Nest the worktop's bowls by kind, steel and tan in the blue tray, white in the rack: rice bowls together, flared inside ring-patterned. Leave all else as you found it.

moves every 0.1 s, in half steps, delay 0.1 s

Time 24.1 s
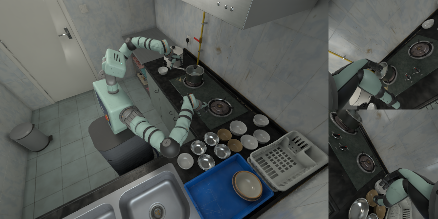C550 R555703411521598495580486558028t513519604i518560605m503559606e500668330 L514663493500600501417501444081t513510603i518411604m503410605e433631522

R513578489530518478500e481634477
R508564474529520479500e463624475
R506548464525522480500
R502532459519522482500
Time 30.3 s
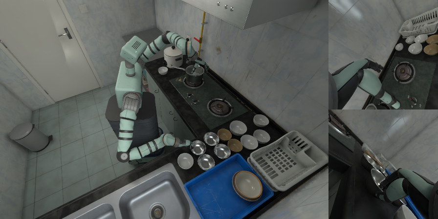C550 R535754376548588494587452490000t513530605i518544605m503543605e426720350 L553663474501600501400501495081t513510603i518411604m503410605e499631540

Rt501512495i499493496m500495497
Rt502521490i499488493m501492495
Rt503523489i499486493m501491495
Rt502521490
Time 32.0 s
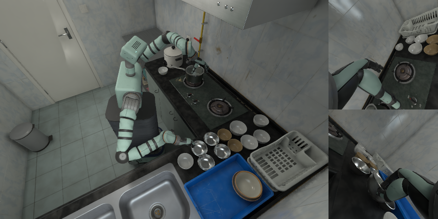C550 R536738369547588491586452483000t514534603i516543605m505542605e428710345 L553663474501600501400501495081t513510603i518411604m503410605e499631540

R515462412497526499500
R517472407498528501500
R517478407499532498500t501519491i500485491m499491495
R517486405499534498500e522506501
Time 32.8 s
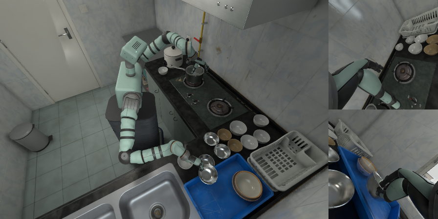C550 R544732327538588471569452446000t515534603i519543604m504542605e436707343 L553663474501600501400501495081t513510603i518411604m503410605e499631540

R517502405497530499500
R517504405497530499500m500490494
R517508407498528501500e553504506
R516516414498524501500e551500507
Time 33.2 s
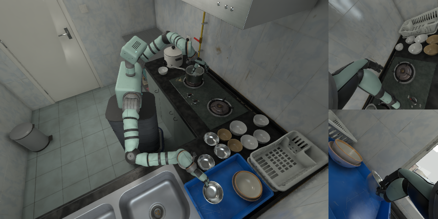C550 R548734305530588463556452432000t514534603i519543605m501542605e446709344 L553663474501600501400501495081t513510603i518411604m503410605e499631540

R512520426497518499500m503492495
R506520453497512499500
R503518478498506501500
R501510496
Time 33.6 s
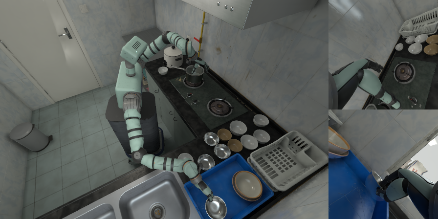C550 R550739293526588460549452427000t515534603i519543604m505542605e453710346 L553663474501600501400501495081t513510603i518411604m503410605e499631540

R498502501
R497498503499502498500
hold
hold
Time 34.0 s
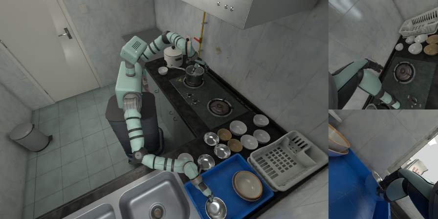C550 R550740293526588460548452427000t515534603i519543604m506542605e454710346 L553663474501600501400501495081t513510603i518411604m503410605e499631540

R501506502496500501500t498519491m499490494
R505520502492502503500
R506532504488506502500
R504536505485508501500t499519492m503492495
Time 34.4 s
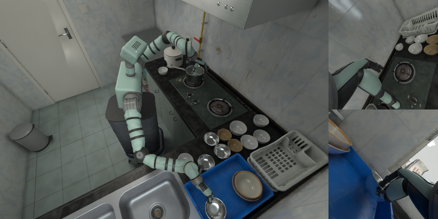C550 R551744293524586455547449428000t514534603i519543605m501542605e456714348 L553663474501600501400501495081t513510603i518411604m503410605e499631540

R500534506488504502500
R499528504
R497518503498502501500m500490494
R496510501
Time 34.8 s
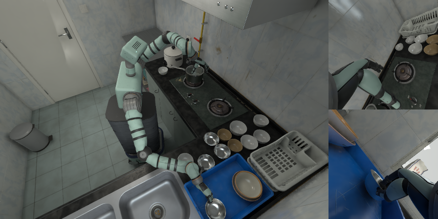C550 R551752293522584450546446430000t514534603i519542604m505542605e459718351 L553663474501600501400501495081t513510603i518411604m503410605e499631540

R497502503497500499500
hold
R498494501500500500500
hold
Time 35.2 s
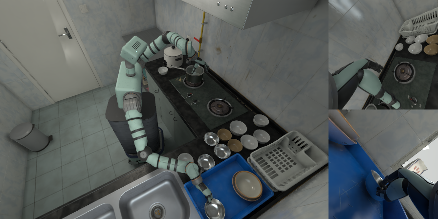C550 R551752293522583449546445430000t514534604i519542604m502542605e459719352 L553663474501600501400501495081t513510603i518411604m503410605e499631540

hold
R497496503t499515494i497489495m502492496
R497498503t500505499i499496499m501497499
Rt500499500i501500500m499500500
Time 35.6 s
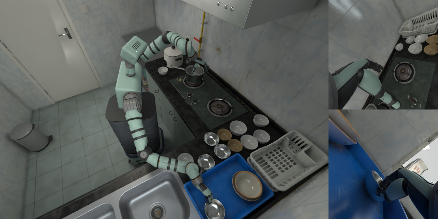C550 R551753293522583449546445430000t514533604i518543605m504542606e459719352 L553663474501600501400501495081t513510603i518411604m503410605e499631540

Rt500499500i501501500m499501500
R498494501t500498499i501502499m499502499
Rt500498499i501502499m500503499
Rt500494500i501506500m499507500
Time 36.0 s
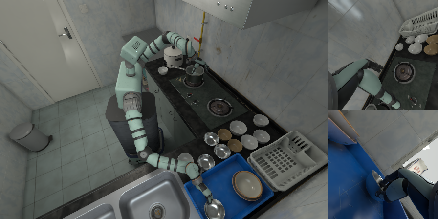C550 R551753293522583449546445430002t514531603i520545604m502545605e459719352 L553663474501600501400501495081t513510603i518411604m503410605e499631540

R497492503t499488500i500513500m500514500
R498488505t499488501i499512501m501513500
R496480506t499493501i498509501
R493468515
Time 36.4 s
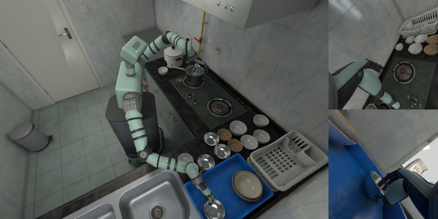C550 R551751293522583449546445430027t513519604i519558605m503558605e458718351 L553663474501600501400501495081t513510603i518411604m503410605e499631540

R491460527e486490490
R489454546502496499500
R487456564502490499500
R487466581504486501500
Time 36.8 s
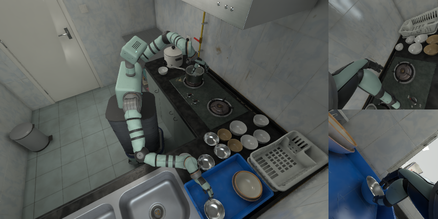C550 R549742303524583451549445432029t513518605i518560606m503559605e452717349 L553663474501600501400501495081t513510603i518411604m503410605e499631540

R486474592504484501500
R486482596504482501500e474512503
R487490598506482500500e475510502
R487494598506480500500
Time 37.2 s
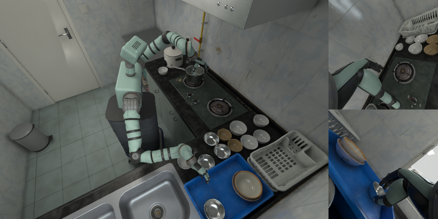C550 R547738324530585457557448437029t513518605i518560606m503559605e445720350 L553663474501600501400501495081t513510603i518411604m503410605e499631540

R487498598506480500500
R487502600506480500500e490518512
R489504600506482500500e494518513
R492510590506484500500
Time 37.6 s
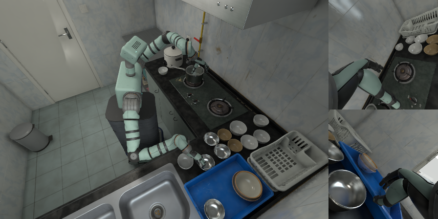C550 R545739345536587465566450443029t513518605i518560606m503559605e442724352 L553663474501600501400501495081t513510603i518411604m503410605e499631540

R494516579504486501500
R497520552504492501500
R499518528502496499500
R500510511
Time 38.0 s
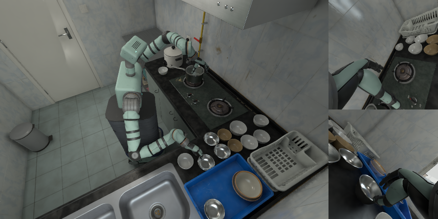C550 R545744357538587470569451447029t513518605i518560606m503559605e442729356 L553663474501600501400501495081t513510603i518411604m503410605e499631540

R499500503
hold
hold
R501514502t500507500i500494500m500496501
R504534501502498499500e500502500
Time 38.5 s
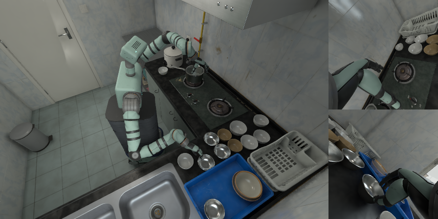C550 R545745357538587470569451447028t513519605i518559606m503559605e442729357 L553663474501600501400501495081t513510603i518411604m503410605e499631540

R506536498t500507500i500494500m500495500e502500499
R505528496t500506500i500494500m500494500
R503518497t500505500i500494500m500494500
R500510500t500505500i500493500m500494500
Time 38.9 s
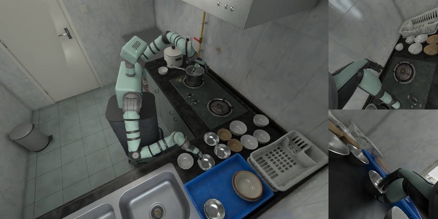C550 R546753357539588471570452447012t513527605i518551606m503553606e442730357 L553663474501600501400501495081t513510603i518411604m503410605e499631540

Rt500505499i500493499m500494499
Rt500506499i500493499m500494499
Rt500505500m500494500
Rt500501500i499499500m500497500
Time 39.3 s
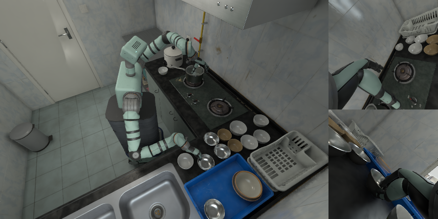C550 R546754357539588471570452447000t513532604i518544606m503546605e442730357 L553663474501600501400501495081t513510603i518411604m503410605e499631540

Rt501508496i499494497m500498498
Rt502518491i498488494m501496496
Rt503524488i498484492m501494496
Rt503522489
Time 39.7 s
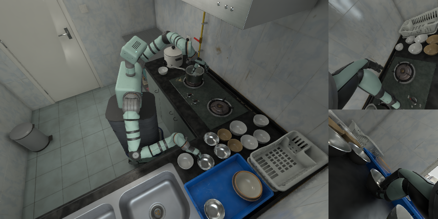C550 R546754357539588471570452447000t513534603i516543605m504545604e442730357 L553663474501600501400501495081t513510603i518411604m503410605e499631540

Rt503521490m500493497
hold
Rm500493496
hold
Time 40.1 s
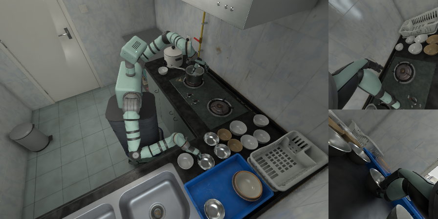C550 R546754357539588471570452447000t513534603i519542605m503545605e442730357 L553663474501600501400501495081t513510603i518411604m503410605e499631540

hold
R493496511
R490490519
R490468519
R490444514
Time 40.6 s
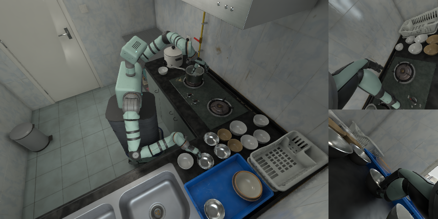C550 R545753359539588471570452447000t513534603i519542605m503545604e442731358 L553663474501600501400501495081t513510603i518411604m503410605e499631540

R493424498500502500500e515486488
R498414475500506500500e520474480
R503424450500506500500
R503442427498508501500
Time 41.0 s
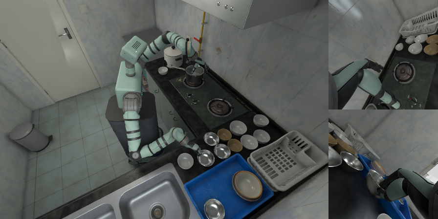C550 R545737356538588470568452445000t513535603i519542605m503545605e444726354 L553663474501600501400501495081t513510603i518411604m503410605e499631540

R502464412498510501500
R502482406499510498500e493464475
R503492403499510498500
R503496403500510500500
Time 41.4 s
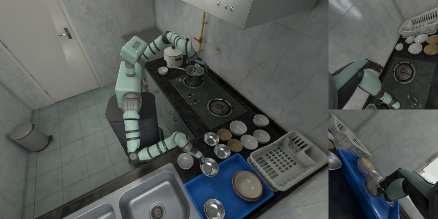C550 R546731336536588468565452441000t513535603i519542605m503545605e443718349 L553663474501600501400501495081t513510603i518411604m503410605e499631540

R503498403500510500500
R503498403497508499500e507472485
R503498403497508499500e512470485
R503500403497508499500e520476491
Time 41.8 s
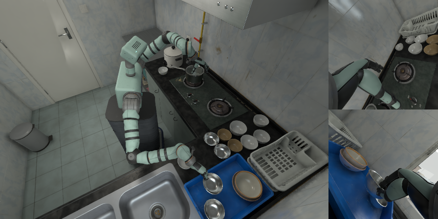C550 R547731314533588466561452437000t513535603i519542605m503545605e444712345 L553663474501600501400501495081t513510603i518411604m503410605e499631540

R502504410497508499500e523480494
R501506421497506499500
R499508445500504500500
R500510470
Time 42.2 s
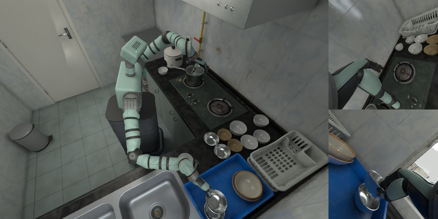C550 R548733295532588464558452434000t512535603i519542605m503545605e448708344 L553663474501600501400501495081t513510603i518411604m503410605e499631540

R498506490497502499500
hold
R497496503
hold
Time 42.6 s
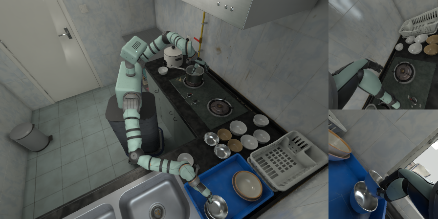C550 R548735292531588463557452433000t512535603i519542605m503545605e449709344 L553663474501600501400501495081t513510603i518411604m503410605e499631541

R498498501t504521490m501492496
R497508499499498498500
R495520498498498494500
R494534496498498490500
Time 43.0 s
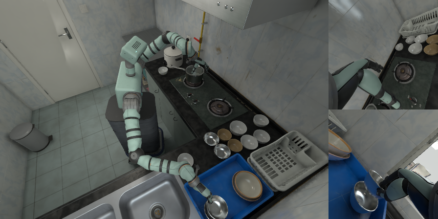C550 R548737292533587463557451434000t513535603i519542605m504545605e448710345 L553663474501600501400501495081t513510603i518411604m503410605e499631540

R494544496498496488500
R496540499497496491500
R496530501498498494500
R497518503
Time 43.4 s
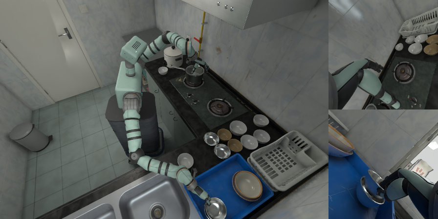C550 R547746291539584463555446436000t513535603i519542605m504545605e448717348 L553663474501600501400501495081t513510603i518411604m503410605e499631540

R497508503
hold
R498496501
hold
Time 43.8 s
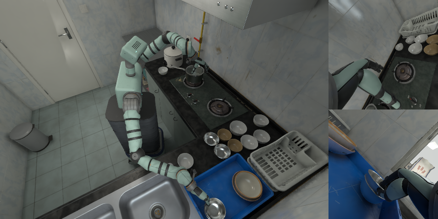C550 R547748291540584463554446436000t513535603i519542605m504545605e448718349 L553663474501600501400501495081t513510603i518411604m503410605e499631540

hold
R497498503t504516493i498488494m500494496
Rt501505498i499496498m500498499
Rt500499500i501500500m500501500
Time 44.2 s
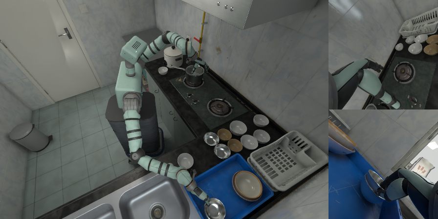C550 R547749291540584463554446436000t512535603i515543605m504545604e448718349 L553663474501600501400501495081t513510603i518411604m503410605e499631540

Ri503501500m500502500
Rt500498500i502501500m500502500
R498496501t500497500i501502500m500502500
R498494501t500493500i501507499m500505500
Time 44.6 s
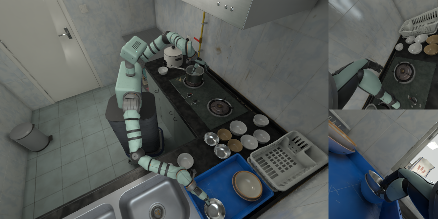C550 R547749291540584463554446436001t513533603i519546605m504548605e448718349 L553663474501600501400501495081t513510603i518411604m503410605e499631540

Rt500485501i500513500m500511500
R498488505t500482501i499513500m499511500
R496480512t500483500
R497470527500498500500t500496500
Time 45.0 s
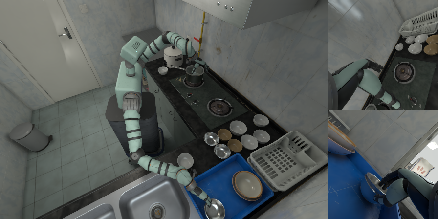C550 R547747292540584463554446436030t513516604i519559605m504559605e447718349 L553663474501600501400501495081t513510603i518411604m503410605e499631540

R497466546500496500500t500502500i499501500
R499468568500492500500e480498497
R501472587498484501500t500503500
R506476600499478503500
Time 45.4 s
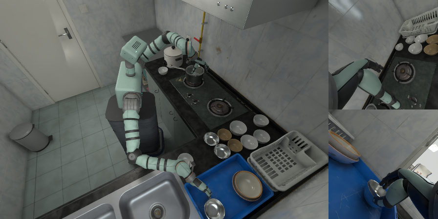C550 R548741306542584465559445440029t513518604i518560605m503560605e442718348 L553663474501600501400501495081t513510603i518411604m503410605e499631540

R506482606501474502500
R507488608501470502500
R509492607499468504500e490486491
R507494608499466504500e496480489
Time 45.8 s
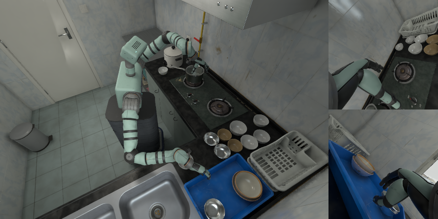C550 R550738329547585474571447454029t513519604i518560605m503560605e438717348 L553663474501600501400501495081t513510603i518411604m503410605e499631540

R507496608499464504500
R509496607501462504500
R509498607501464504500
R509498607501464504500
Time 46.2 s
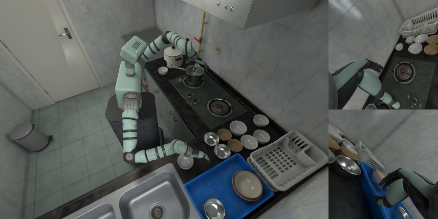C550 R552738353549586486582449475029t513519604i518560605m503560605e439714346 L553663474501600501400501495081t513510603i518411604m503410605e499631540

R511500607499466503500
R511502607499468503500e536494500
R511506607501470504500e541498502
R511510602501474502500e542510510
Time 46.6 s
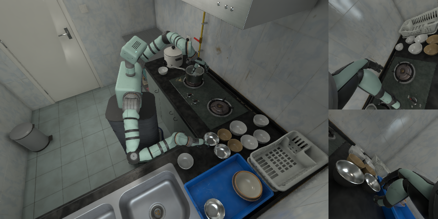C550 R555740376549587497587451495029t513519604i518560605m503560605e446714347 L553663474501600501400501495081t513510603i518411604m503410605e499631540

R511514590501478502500e540520517
R510516562501484502500e530520517
R507516536501490502500e519514512
R504508516e511506507
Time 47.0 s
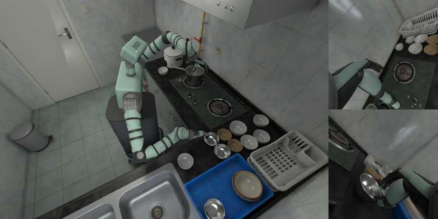C550 R558744390548588503587452506029t513519604i518560605m503560605e452718350 L553663474501600501400501495081t513510603i518411604m503410605e499631540

R499502504e505502502
Re503500501
hold
R499498503t500501500i500498500m500498500
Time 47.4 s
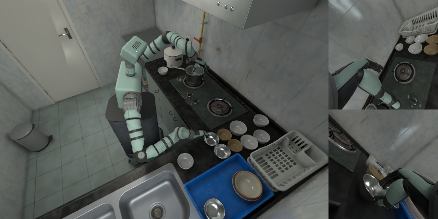C550 R558745391548588503588452506029t513519604i518560605m503560605e453718350 L553663474501600501400501495081t513510603i518411604m503410605e499631540

R503514503499500498500t500503500i500496500m500496500
R508530504i500496500m500496500
R510534503t500503500i500496500m500496500
R507528502502500499500t500503500i500496500m500496500
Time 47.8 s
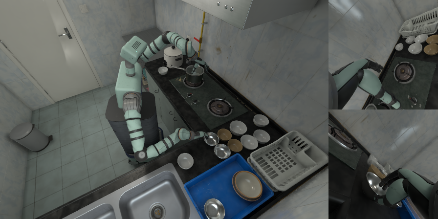C550 R560751391548587503587452506022t513521604i518555605m504556605e453722353 L553663474501600501400501495081t513510603i518411604m503410605e499631540

R504518501i500496500m500496500
R501510502t500503500i500496500m500496500
R499502503t500503500i500495500m500496500
Ri500495500m500496500
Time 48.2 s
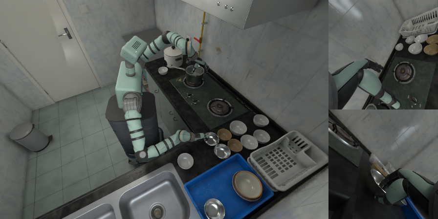C550 R561754391549587504587451506014t513525604i518550605m504551605e453724354 L553663474501600501400501495081t513510603i518411604m503410605e499631540

Rt500503500i500495500m500496500
Rt500503500i500495500m500496500
Rt500503500i500495500m500495500
Rt500503501i500495500m500495500
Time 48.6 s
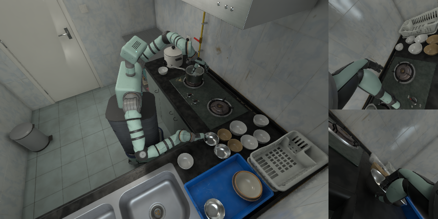C550 R561754391549587504587451506005t513528604i518545606m504546605e453724354 L553663474501600501400501495081t513510603i518411604m503410605e499631540

Rt500503501m500496500
Rt500504500
Rt499506500
Rt500506498i500496499m500498499
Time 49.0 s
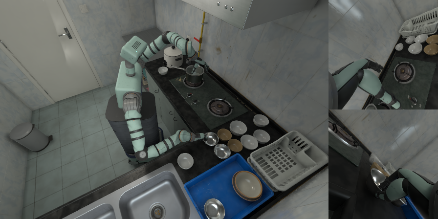C550 R561754391549587504587451506000t513531605i518542606m503543606e453724354 L553663474501600501400501495081t513510603i518411604m503410605e499631540

Rt501514494i499490496m500495497
Rt503522489i498484492m501491495
Rt503525488i498484492m501491495
Rm500491495
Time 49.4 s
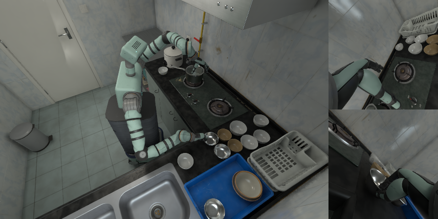C550 R561754391548587504587451506000t513532604i518540605m505542605e453724354 L553663474501600501400501495081t513510603i518411604m503410605e499631540

Ri498484492
R491490503
R485480505
R487460500
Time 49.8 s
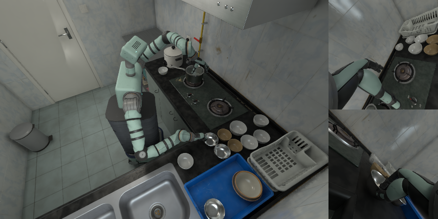C550 R560752391549587504587451506000t513532604i518540605m502541604e452724354 L553663474501600501400501495081t513510603i518411604m503410605e499631540

R491442488500504500500
R491434463500510500500
R490438438499516498500e489454470
R491450421499520498500
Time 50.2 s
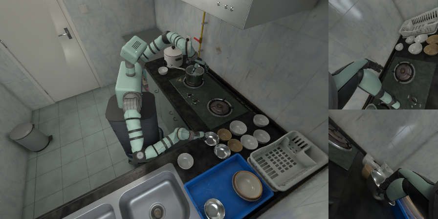C550 R558740383549587500587451500000t513532604i518540605m502541604e450715348 L553663474501600501400501495081t513510603i518411604m503410605e499631540

R491462410500524500500
R490472406498528501500
R489482404498528501500
R488486402500530500500
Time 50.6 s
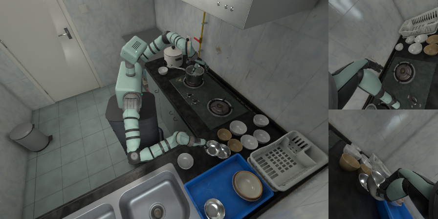C550 R556734362548587491586452483000t513532604i518540605m502541604e445709344 L553663474501600501400501495081t513510603i518411604m503410605e499631540

R488490402499532498500
R488494402497534499500
R488496402498534501500e498502501
R490496402498532501500e503500501
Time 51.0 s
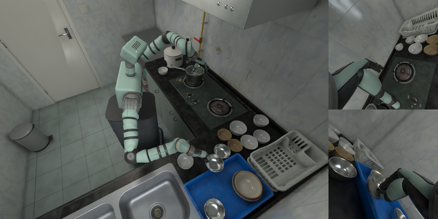C550 R553733340544587480579452463000t513532604i518540605m502541604e442709344 L553663474501600501400501495081t513510603i518411604m503410605e499631540

R490498402498532501500e507504502
R488498402499532498500e511506502
R488498402497530499500e516504503
R490496402498528501500e520500503
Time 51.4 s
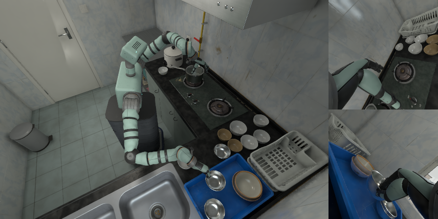C550 R551733317539587470569451446000t513532604i518540605m502541604e443709344 L553663474501600501400501495081t513510603i518411604m503410605e499631540

R488496402498526501500e524498502
R488498409498524501500e525494499
R490498419497520499500
R494496441497512499500
